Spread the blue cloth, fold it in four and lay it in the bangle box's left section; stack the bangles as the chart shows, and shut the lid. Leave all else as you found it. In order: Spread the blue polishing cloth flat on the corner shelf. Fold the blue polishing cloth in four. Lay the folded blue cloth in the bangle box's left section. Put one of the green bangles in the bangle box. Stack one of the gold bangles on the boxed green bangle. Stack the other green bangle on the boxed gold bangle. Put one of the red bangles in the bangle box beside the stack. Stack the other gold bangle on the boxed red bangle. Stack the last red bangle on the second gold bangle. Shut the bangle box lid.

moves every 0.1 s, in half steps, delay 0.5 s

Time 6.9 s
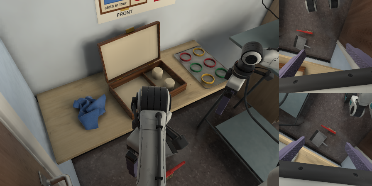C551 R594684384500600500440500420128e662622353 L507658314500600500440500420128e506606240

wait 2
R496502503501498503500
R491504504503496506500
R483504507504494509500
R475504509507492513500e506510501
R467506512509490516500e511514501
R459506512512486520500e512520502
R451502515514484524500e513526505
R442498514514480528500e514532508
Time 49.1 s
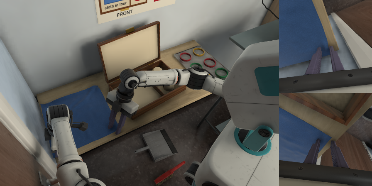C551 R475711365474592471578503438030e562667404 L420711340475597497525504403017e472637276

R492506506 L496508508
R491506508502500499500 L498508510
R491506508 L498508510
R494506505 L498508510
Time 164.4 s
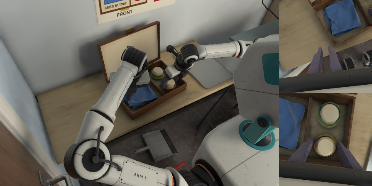C551 R540705430483595526583500557077e626643421 L488672378486597522597508524019e472618294

R554500599500548500500
R561502610500552500500
R565502612500554500500
R561500610501554498500
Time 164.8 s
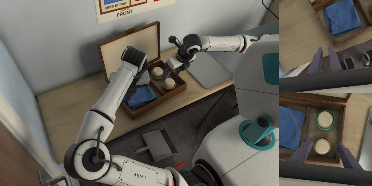C551 R541693433484595527585500553081e627637419 L488672378486597522597508524019e472618294

R558502601501550498500
R552506588503546499500
R543516576503534499500
R535528566503520499500
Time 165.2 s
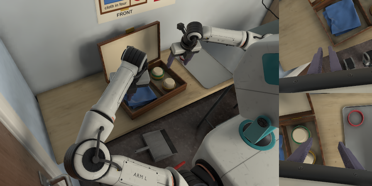C551 R553692454493595530598500521082e630638420 L488672378486597522597508524019e472618294

R528538557503508499500
R522544544
R510528525502500501500
R504510509
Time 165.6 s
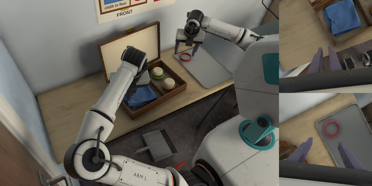C551 R566692476505595530598500483082e627639420 L488672378486597522597508524019e472618294

hold
hold
R498518499
R497536498
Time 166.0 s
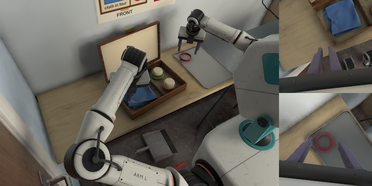C551 R572700488508595529596500473082e624645420 L488672378486597522597508524019e472618294

R498542499
R497534501500500500482
R498520499
hold
